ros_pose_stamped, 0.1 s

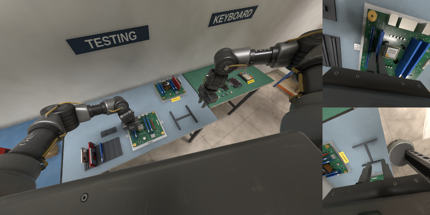R 442 -339 268, 0 0 -100, -99 -13 0, 28. L 452 121 63, 0 0 -100, 20 -98 0, 5. Base. Camera 119 -14 813, 53 -11 -84, -20 -98 0
right_pose: {position: {x: 0.4417, y: -0.3387, z: 0.2681}, orientation: {x: -0.751, y: 0.660, z: 0.002, w: 0.000}}
right_gripper: {position: 0.0283}
left_pose: {position: {x: 0.4524, y: 0.1212, z: 0.0631}, orientation: {x: -0.995, y: -0.101, z: 0.000, w: 0.000}}
left_gripper: {position: 0.0046}
base: {forward: 0.0000, left: 0.0000, turn_left: 0.000}

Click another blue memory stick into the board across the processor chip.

right_pose: {position: {x: 0.4418, y: -0.3386, z: 0.2681}, orientation: {x: -0.751, y: 0.660, z: 0.002, w: 0.000}}
left_pose: {position: {x: 0.4526, y: 0.1211, z: 0.0580}, orientation: {x: -0.995, y: -0.101, z: 0.000, w: 0.001}}
left_gripper: {position: 0.0000}
base: {forward: 0.0001, left: 0.0000, turn_left: 0.000}
